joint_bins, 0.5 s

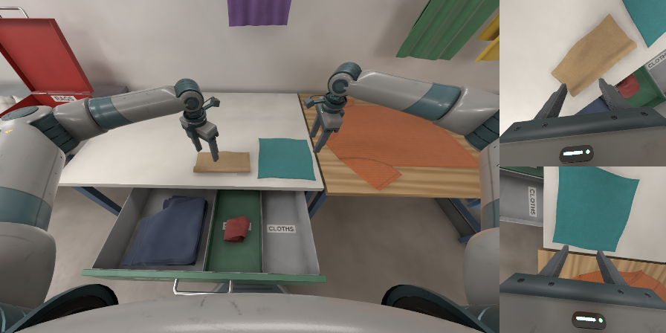R joints 88 46 -89 101 84 -87 -34, 637 -262 313, 9 0 -100, 100 0 9, 70. L joints 81 37 -85 106 79 -90 34, 606 174 281, 7 1 -100, -56 -83 -5, 80. Torso joints 694. Base. Head 0 51. Camera 132 0 794, 62 0 -78, 0 -100 0

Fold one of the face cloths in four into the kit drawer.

128 128 128 128 128 128 128 140 123 110 130 107 129 125 185 159 128 128 128 128 128 128
